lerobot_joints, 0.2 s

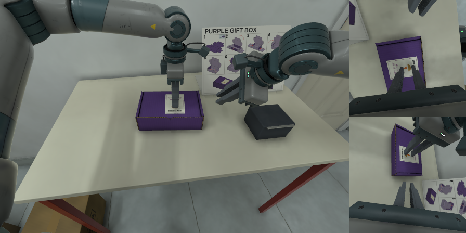R joints 103 42 -89 128 -103 68 -3, 571 -68 150, 44 38 -81, 88 -1 47, 14. L joints 112 26 -106 102 -73 81 -8, 590 90 101, 3 0 -100, -98 -18 -3, 27. Torso joints 549. Base. Head 10 45. Camera 136 13 476, 70 12 -71, 17 -99 0
{"right_j1.pos": 103.4, "right_j2.pos": 41.7, "right_j3.pos": -88.8, "right_j4.pos": 128.1, "right_j5.pos": -103.0, "right_j6.pos": 67.6, "right_j7.pos": -3.2, "right_grip.pos": 11, "left_j1.pos": 112.0, "left_j2.pos": 25.7, "left_j3.pos": -105.6, "left_j4.pos": 101.7, "left_j5.pos": -73.4, "left_j6.pos": 80.5, "left_j7.pos": -7.6, "left_grip.pos": 21, "t1.pos": 548.5, "forward.pos": 0.0, "left.pos": 0.0, "turn_left.pos": 0.0, "pan.pos": 9.8, "tilt.pos": 44.6}

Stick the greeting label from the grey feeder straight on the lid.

{"right_j1.pos": 103.7, "right_j2.pos": 41.8, "right_j3.pos": -88.6, "right_j4.pos": 128.0, "right_j5.pos": -102.4, "right_j6.pos": 67.7, "right_j7.pos": -3.5, "right_grip.pos": 42, "left_j1.pos": 112.4, "left_j2.pos": 26.8, "left_j3.pos": -105.5, "left_j4.pos": 102.1, "left_j5.pos": -73.2, "left_j6.pos": 81.0, "left_j7.pos": -8.2, "left_grip.pos": 52, "t1.pos": 548.6, "forward.pos": 0.0, "left.pos": 0.0, "turn_left.pos": 0.0, "pan.pos": 9.9, "tilt.pos": 44.7}
